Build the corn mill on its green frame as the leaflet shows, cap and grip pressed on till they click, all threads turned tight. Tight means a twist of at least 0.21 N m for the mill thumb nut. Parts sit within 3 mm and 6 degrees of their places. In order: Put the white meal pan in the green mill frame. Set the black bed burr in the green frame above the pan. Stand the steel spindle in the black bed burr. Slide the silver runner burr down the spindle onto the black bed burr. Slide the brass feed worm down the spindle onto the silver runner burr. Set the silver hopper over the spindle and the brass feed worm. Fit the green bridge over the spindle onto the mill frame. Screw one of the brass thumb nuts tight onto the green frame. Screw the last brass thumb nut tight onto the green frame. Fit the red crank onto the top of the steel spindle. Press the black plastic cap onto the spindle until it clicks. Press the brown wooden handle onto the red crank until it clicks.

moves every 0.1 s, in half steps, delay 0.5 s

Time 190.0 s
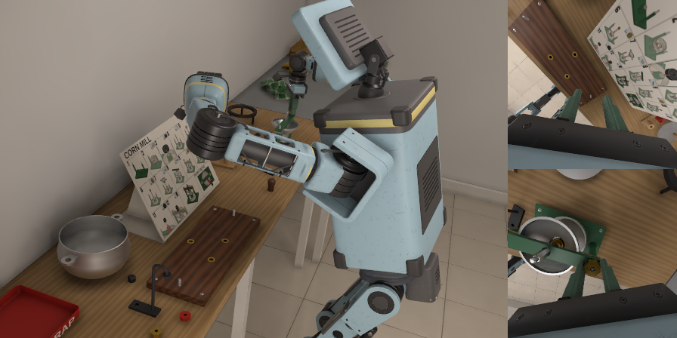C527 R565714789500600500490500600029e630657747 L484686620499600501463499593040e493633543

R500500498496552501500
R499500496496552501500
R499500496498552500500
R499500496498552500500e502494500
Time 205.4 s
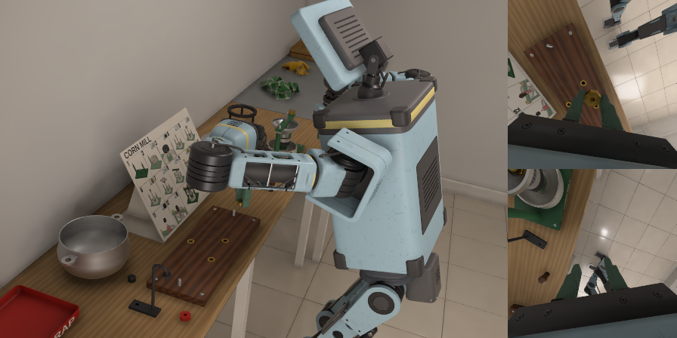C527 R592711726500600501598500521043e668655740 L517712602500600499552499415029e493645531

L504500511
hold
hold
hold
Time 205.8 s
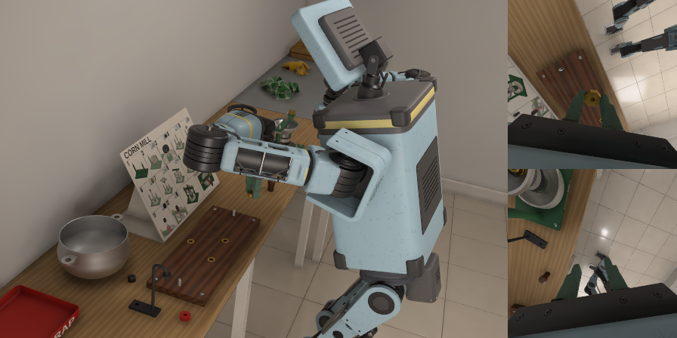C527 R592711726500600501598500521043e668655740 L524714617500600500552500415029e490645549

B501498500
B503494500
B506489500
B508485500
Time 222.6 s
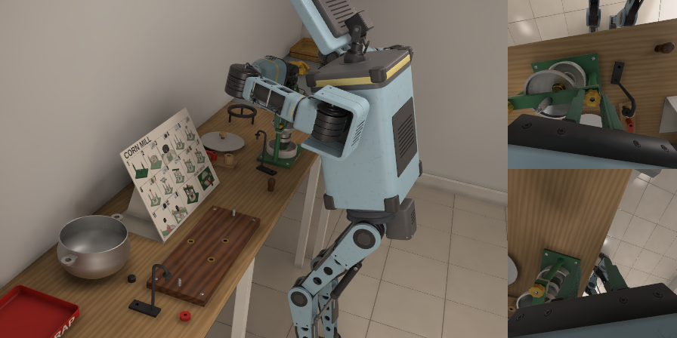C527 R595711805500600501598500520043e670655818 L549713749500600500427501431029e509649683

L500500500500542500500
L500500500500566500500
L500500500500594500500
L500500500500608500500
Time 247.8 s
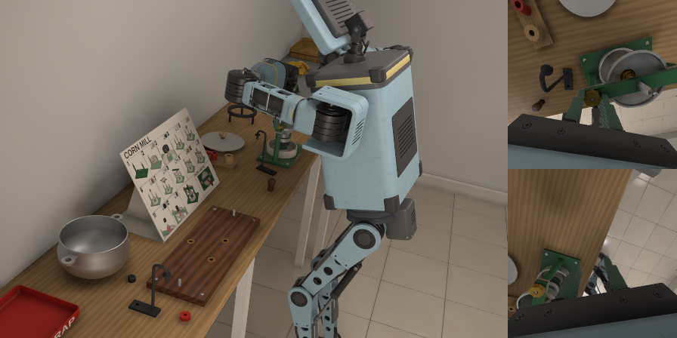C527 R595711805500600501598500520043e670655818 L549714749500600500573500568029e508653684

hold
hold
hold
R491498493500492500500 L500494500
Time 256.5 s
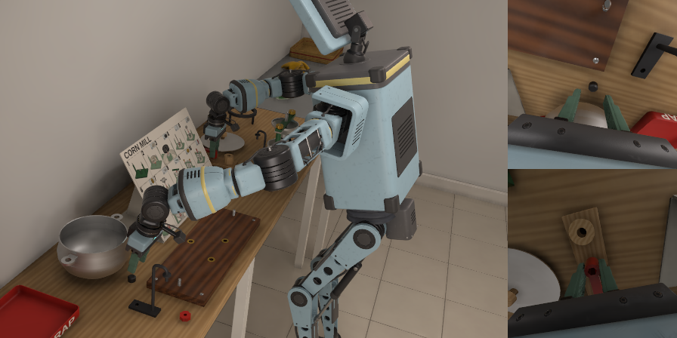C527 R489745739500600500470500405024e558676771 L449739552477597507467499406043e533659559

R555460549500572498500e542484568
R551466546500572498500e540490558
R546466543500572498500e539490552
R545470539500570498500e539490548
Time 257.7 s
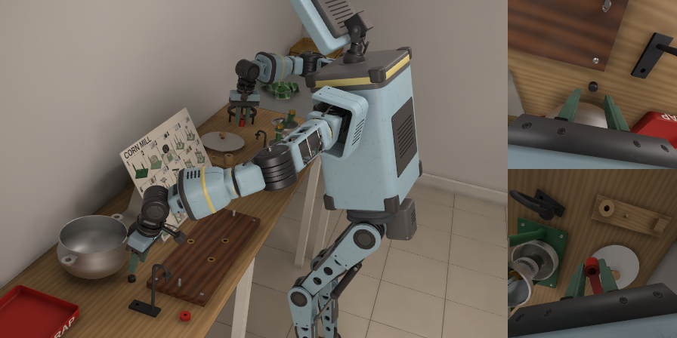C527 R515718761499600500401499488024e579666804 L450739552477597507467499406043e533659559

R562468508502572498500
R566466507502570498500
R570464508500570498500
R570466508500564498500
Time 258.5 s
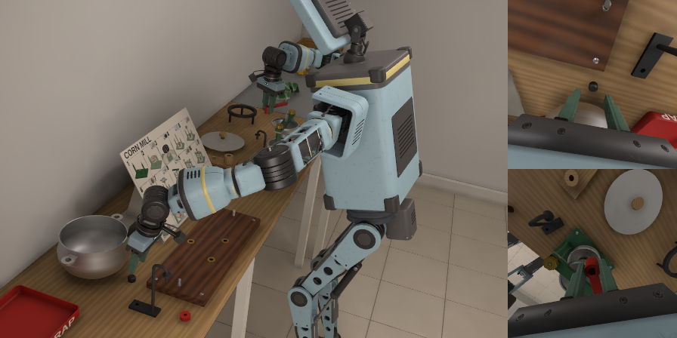C527 R539705768500600500441499581024e597662817 L450739552477597508467500406043e533659559

R510502500
hold
R500500500500500498500
hold
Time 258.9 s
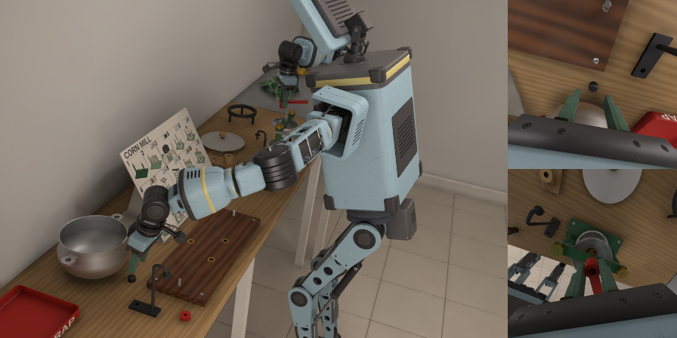C527 R553699770500600500477500597024e608659822 L450739552477597508467499406043e533659559

hold
hold
hold
R500502500
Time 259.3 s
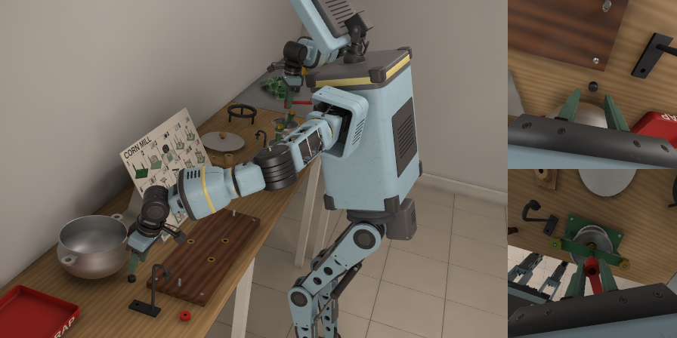C527 R557700770499600500481500598024e611659823 L450739552477597507467499406043e533659559

R500506500500502500500
R502510500
R502510500500502500500
R502510498
R502510498502502500500e500498500
R502510500e500498500
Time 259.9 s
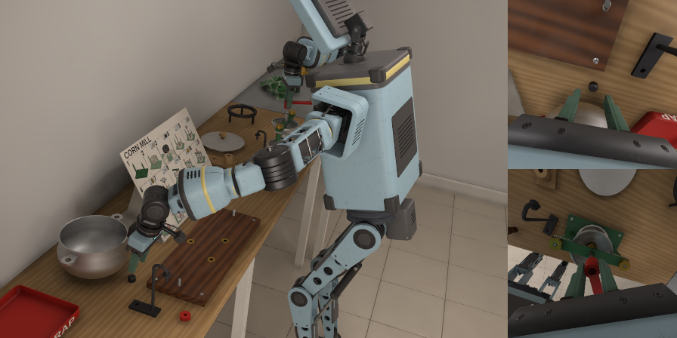C527 R557700770500600500481500598024e610659823 L450739552477597507467499406043e533659559

R502510500500502498500e502500500
R502510498
R500506500500502500500
R500506500
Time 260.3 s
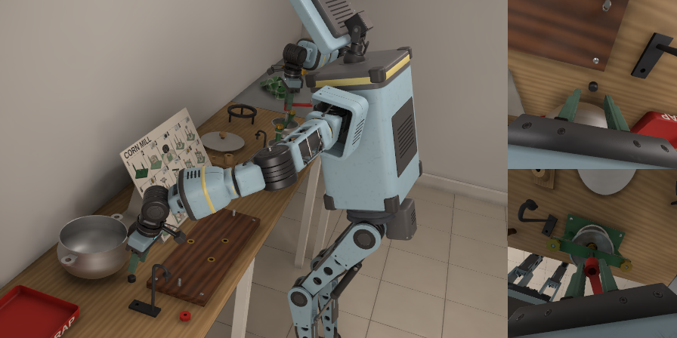C527 R557702770500600500483500598024e611661823 L450739552477597507467499406043e533659559

R500504500
R500506500
R500506500
R500506500
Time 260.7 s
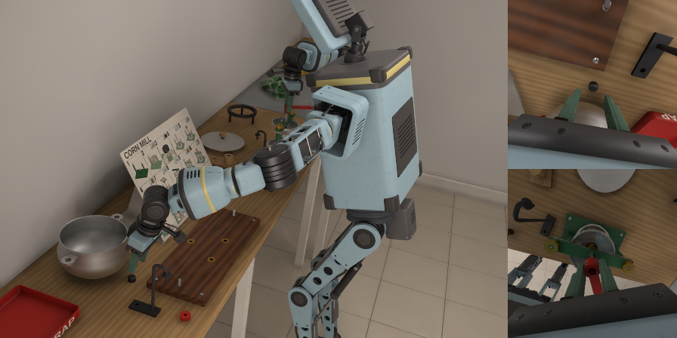C527 R557704769500600500484500599024e611661823 L449739552477597508467500406043e533658559

R500508500
R502510500
R502510500
R500510500
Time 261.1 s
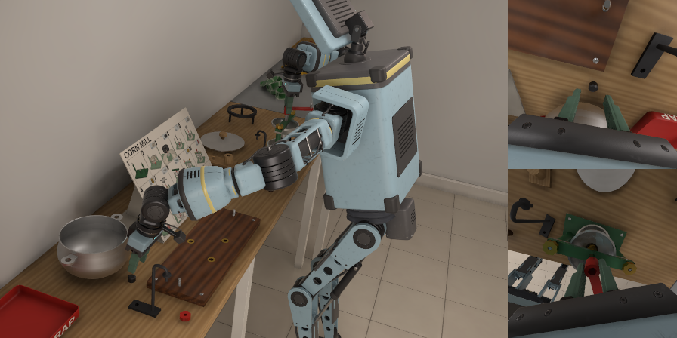C527 R557706769500600500484500599024e611661823 L450739552477597507467499406043e533658559

R498510500
R500510500
R500510498
R500510500
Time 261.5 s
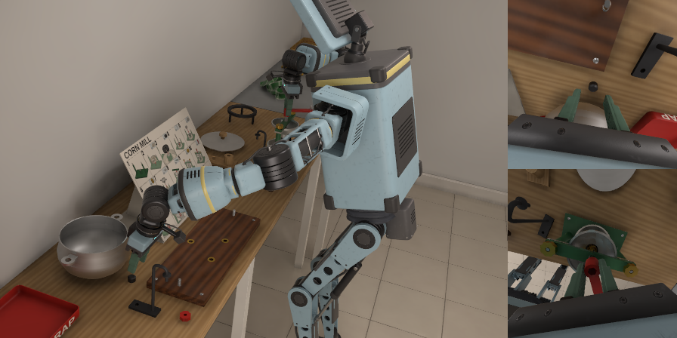C527 R557708769500600500484500599024e612662823 L450739552477597507467499406043e533658559

R500510500
R500508500
R500506500
R500506500
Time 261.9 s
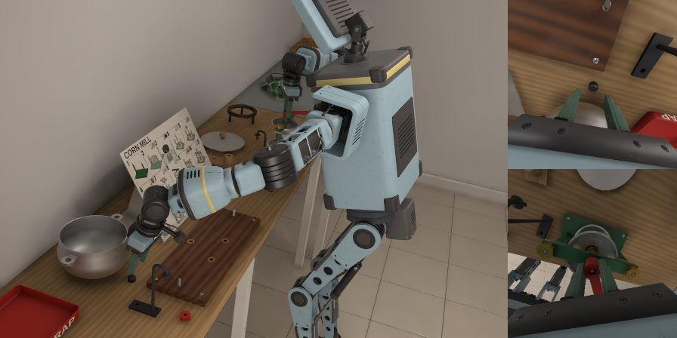C527 R557710769500600500484500599024e612664823 L450739552477597507467499406043e533658559

R502506500
R502506500
L500500500
R500500500
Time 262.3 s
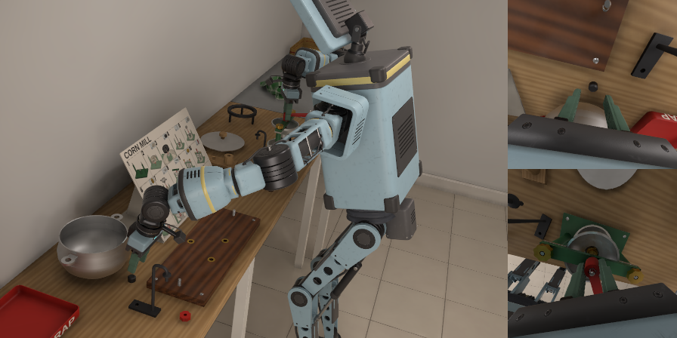C527 R557713769500600500484500599024e612665822 L450739552477597507467499406043e533658559

R500500500500500500500
hold
hold
hold
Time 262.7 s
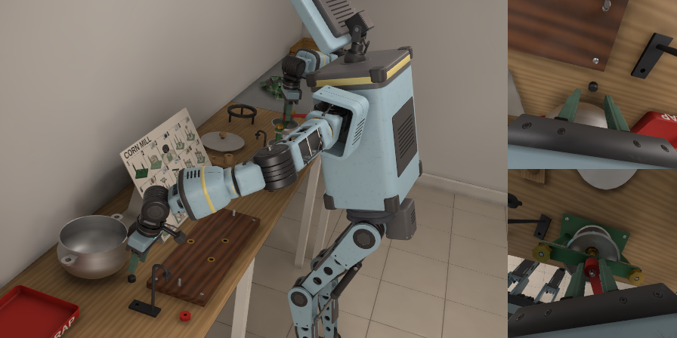C527 R557713769500600501484499599024e612665822 L450739552477597508467499406043e533658559

hold
L488514502500494500500
L478530504500488500500
L482540503502490500500
L494542499
L500538498
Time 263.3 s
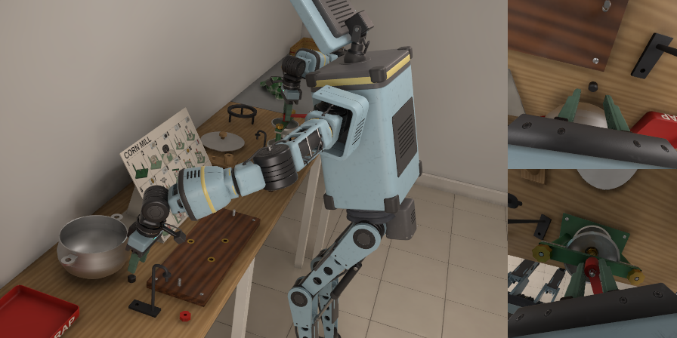C527 R557713769500600501484499599024e612665822 L450739552477597507467499406043e533658559

L500528500498500500500
L500514500
hold
hold
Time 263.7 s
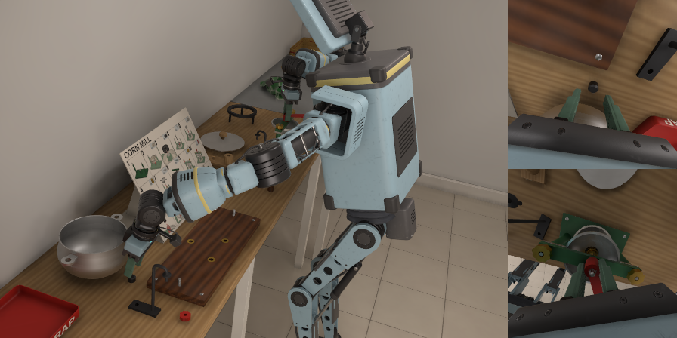C527 R557713769500600501485499599024e612665822 L446745552476597507473500404043e528659562

L500500500
hold
hold
hold
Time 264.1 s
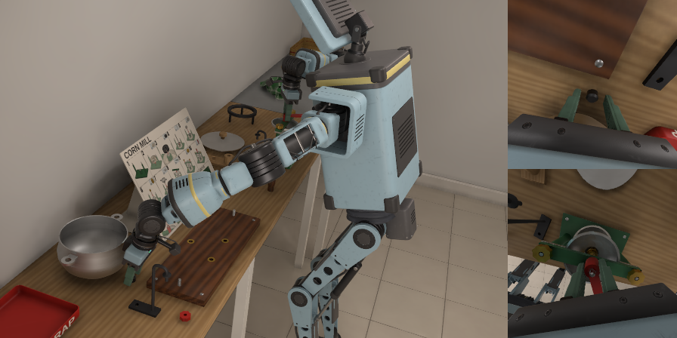C527 R557713769500600501484499599024e612665822 L446751552476597506473500404043e525660565

R500500500500500500514 L500500500500500500460
L500500500500500500460
L500500500500500500460
L500500500500500500473
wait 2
R500494500 L500496500
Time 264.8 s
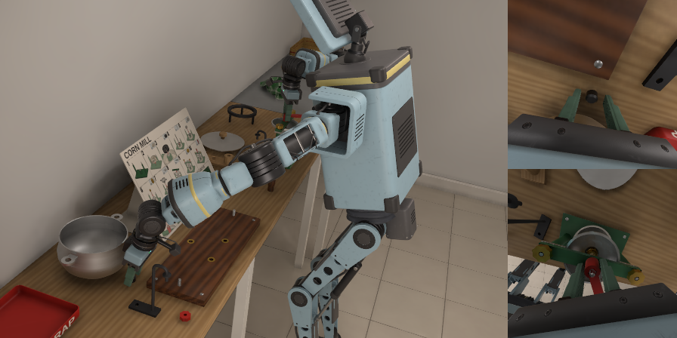C527 R557713769500600501484499599035e612665822 L446751552476597506473500404034e525660565

R500482500 L500486500
R500468500 L500476500
R502458500 L500468502
R500446498 L504464511502502500500
R497434494 L513460526
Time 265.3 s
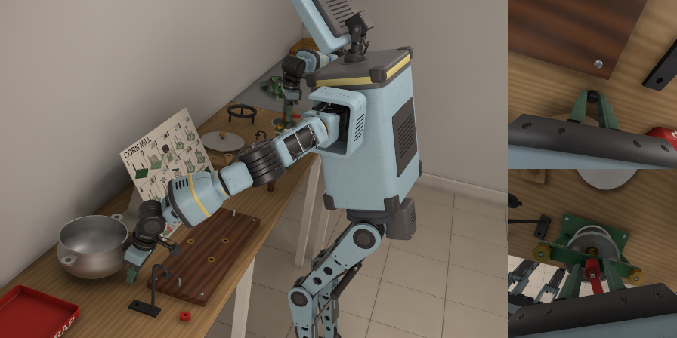C527 R557713769500600501484499599038e612665822 L446751552476597506473500404021e525660565

R492428491 L524460547500508498500
R492430487e477456494 L534464571500518500500
R492442487e483448493 L543472588500524500500
R494452489e489454494 L547478595500530500500e539504481
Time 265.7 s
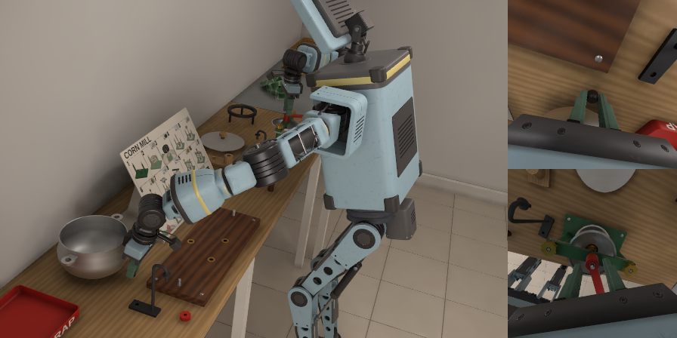C527 R557706769500600501485499599038e612662823 L447745552476597506473500404021e527659563

R495470493e493474497 L547480595500534500500
R498488498 L547482597502536498500
L547482597502536498500
L547482597500538498500
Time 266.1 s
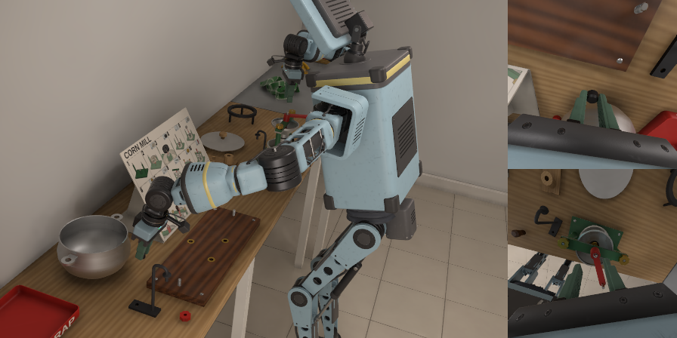C527 R555691767499600500485499599038e607655822 L452737564477597508464500407021e536658558

L549482597500540500500
L549482595502540500500
L547480595502542500500
L545480596500542498500e477502508
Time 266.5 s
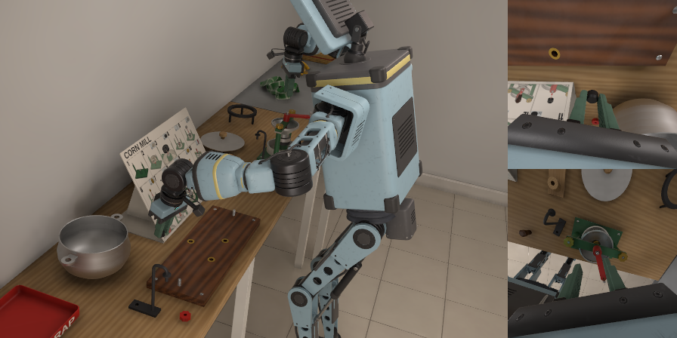C527 R555685766500600500484500599038e605648821 L461733583479597513445499416021e543659554

L543482598500540498500e468502514
L539482599500540500500
L531480600502540500500
L527482601502538498500
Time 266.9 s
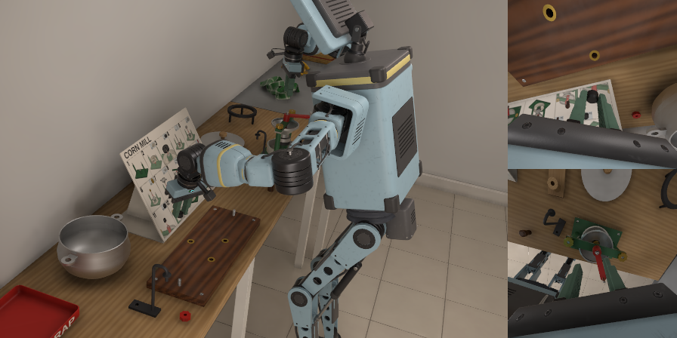C527 R555685766500600500484500599038e606648821 L473729606485597519421499439021e543658554

L524480603500536500500
L520480604500534500500
L518480603500530500500e425484560
L516480603500528500500
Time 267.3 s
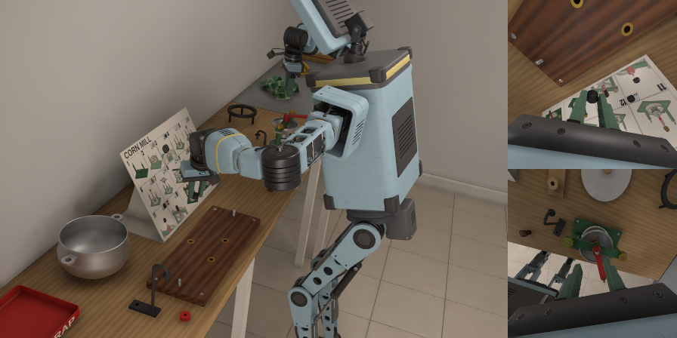C527 R555685766500600500484500599038e605648821 L481724628491597522406499466021e537657557

L514480605500522500500
L516484603500512498500
L516480603502504500500
L515480601e449482584
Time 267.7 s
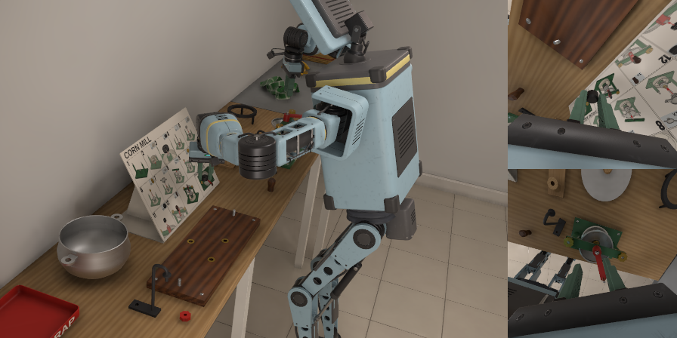C527 R555685766500600500484500599038e605648821 L486720650498597524400500492021e522656567

L515480599e454480589
L512482593e462482588
L510486582
L510486569
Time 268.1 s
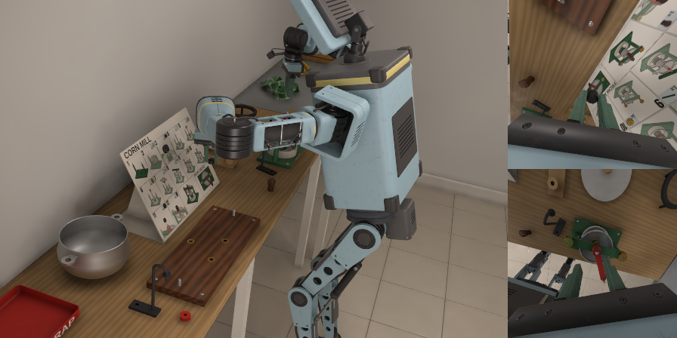C527 R555685766500600500484500599038e605648821 L489716673501597523400500505021e506653583

L509490555
L505492542
L502496526
L502498512
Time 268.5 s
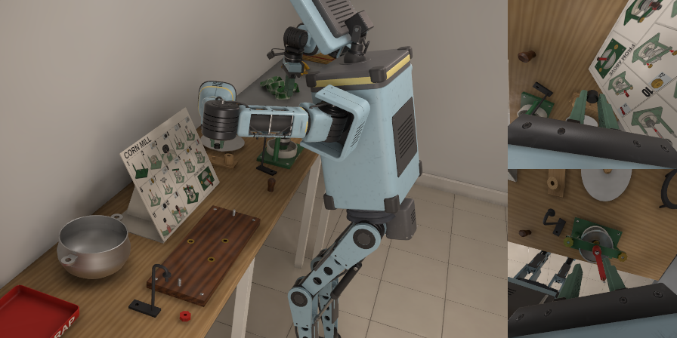C527 R555685766500600500484500599038e606648821 L492712694501597524400500505021e496649602

hold
hold
B500500499
B496504491
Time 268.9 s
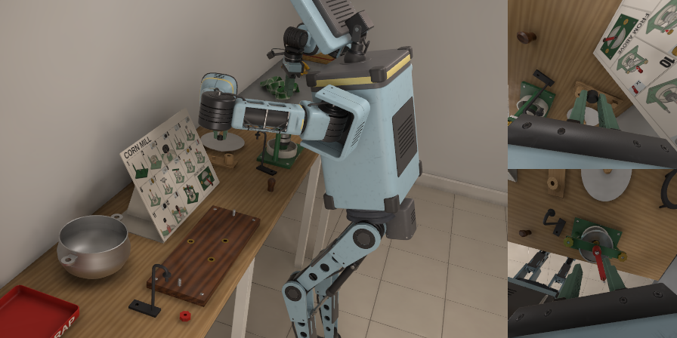C527 R555685766500600500484500599038e606648821 L494710705501597524400500505021e493648615

B490511476
B483519459
B478525445
R501498494 L501498494 B474529437
B473531433
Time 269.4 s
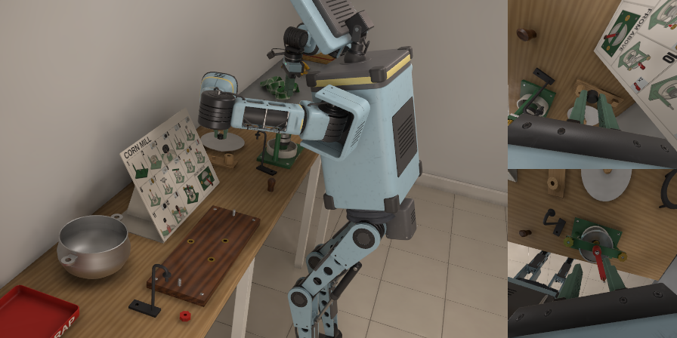C527 R555685766500600500485500599038e606648821 L494710706501597524400500505021e492648616

B474531433
B476528440
B480523451
B486516465
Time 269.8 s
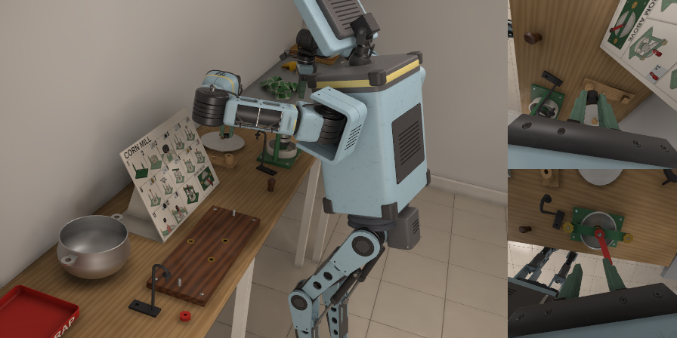C527 R569685762500600500498500600038e623648811 L501710710504597524402500519021e488648621

B493508481
hold
hold
hold
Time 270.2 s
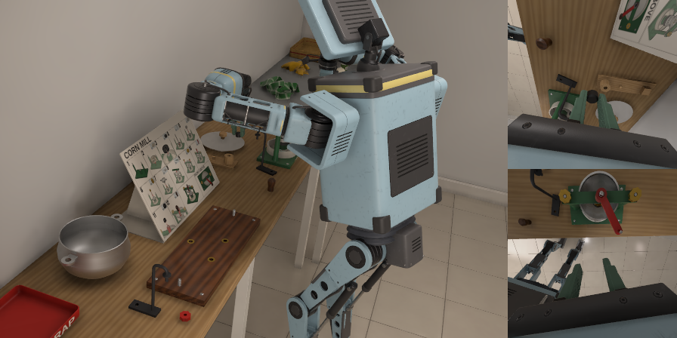C527 R586685753500600501515500599038e651648790 L510710714508597523406500535021e481648629

hold
hold
hold
hold
